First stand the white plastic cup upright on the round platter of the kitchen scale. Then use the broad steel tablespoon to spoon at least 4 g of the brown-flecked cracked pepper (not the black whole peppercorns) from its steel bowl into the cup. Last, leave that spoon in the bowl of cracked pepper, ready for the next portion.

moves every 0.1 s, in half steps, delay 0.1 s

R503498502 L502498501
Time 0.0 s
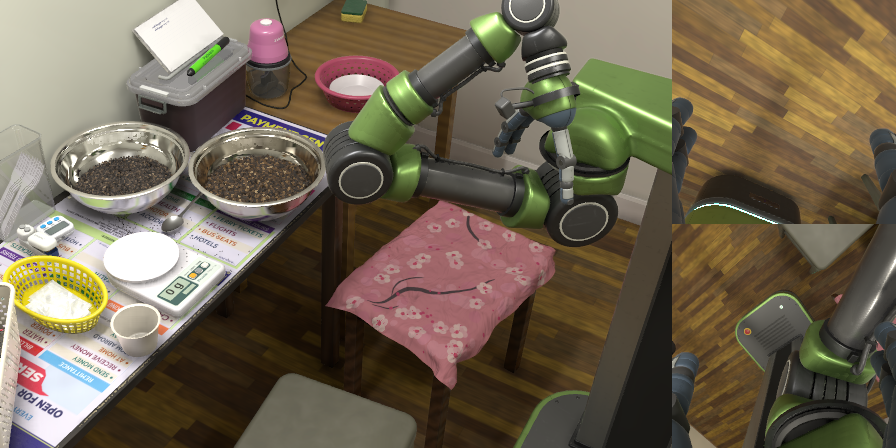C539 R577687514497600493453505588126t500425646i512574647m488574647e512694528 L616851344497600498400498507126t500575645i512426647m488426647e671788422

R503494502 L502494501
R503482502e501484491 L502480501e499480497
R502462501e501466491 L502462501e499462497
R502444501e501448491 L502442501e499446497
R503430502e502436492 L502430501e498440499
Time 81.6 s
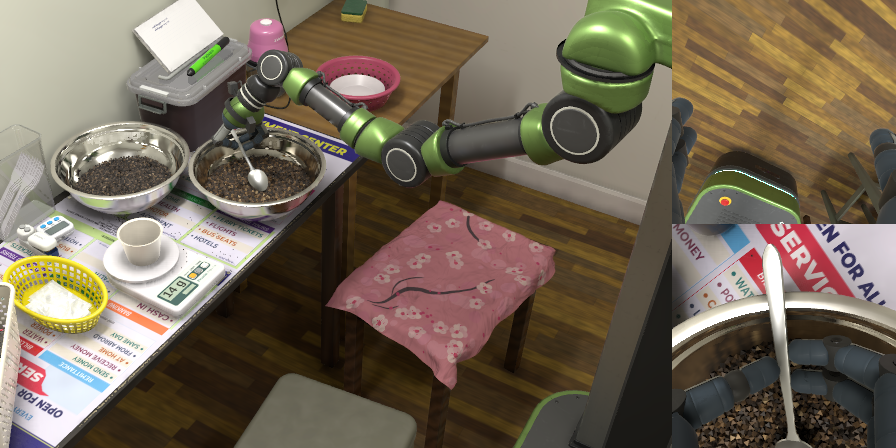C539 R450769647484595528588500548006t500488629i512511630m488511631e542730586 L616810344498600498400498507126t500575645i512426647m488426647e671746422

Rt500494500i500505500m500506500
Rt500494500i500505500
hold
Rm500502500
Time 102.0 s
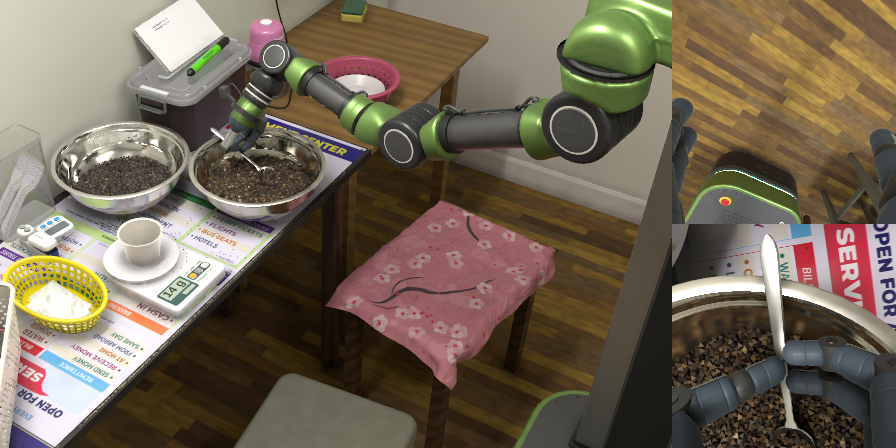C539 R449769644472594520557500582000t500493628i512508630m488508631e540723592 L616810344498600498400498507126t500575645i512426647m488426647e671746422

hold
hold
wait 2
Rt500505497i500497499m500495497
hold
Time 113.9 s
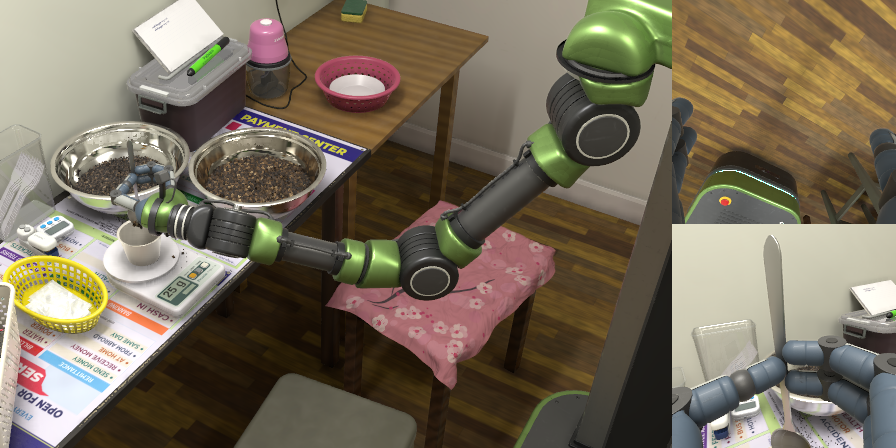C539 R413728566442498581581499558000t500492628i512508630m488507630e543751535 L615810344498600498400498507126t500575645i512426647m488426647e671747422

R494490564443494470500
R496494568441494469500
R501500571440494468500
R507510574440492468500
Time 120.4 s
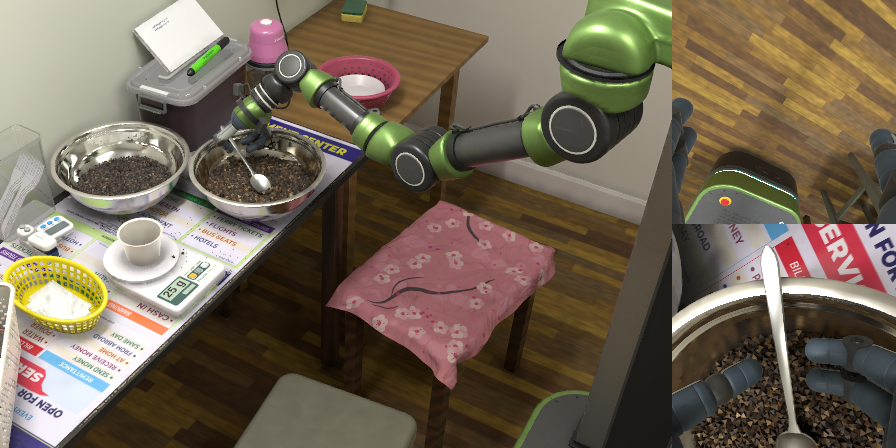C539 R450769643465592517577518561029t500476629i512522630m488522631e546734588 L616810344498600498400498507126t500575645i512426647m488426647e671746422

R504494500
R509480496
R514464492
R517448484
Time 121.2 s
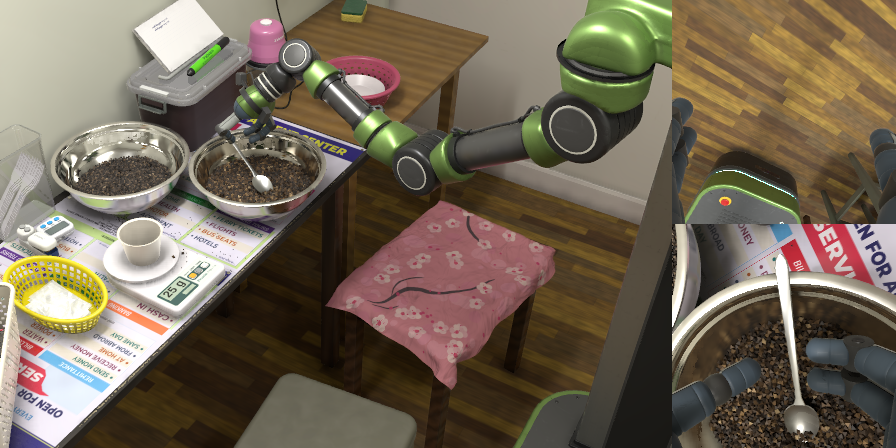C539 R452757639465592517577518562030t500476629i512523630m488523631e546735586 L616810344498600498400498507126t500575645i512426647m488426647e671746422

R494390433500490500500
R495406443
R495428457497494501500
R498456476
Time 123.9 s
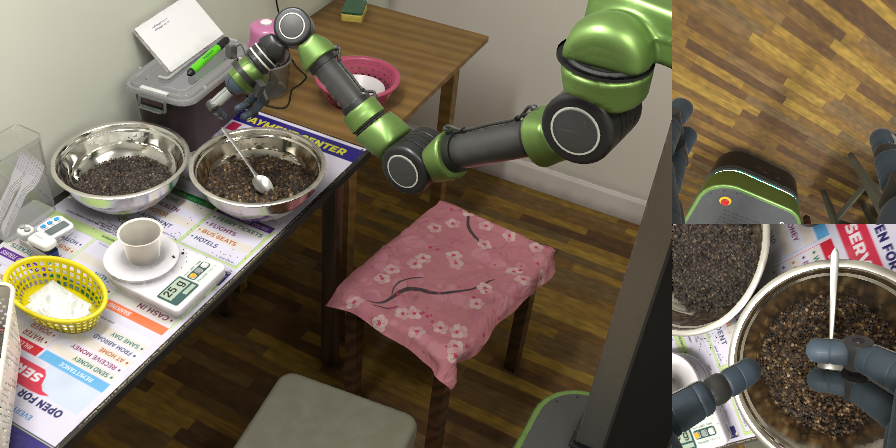C539 R450737627464592515573518566030t500476629i512523630m488523631e542732585 L616810344498600498400498507126t500575645i512426647m488426647e671746422

done
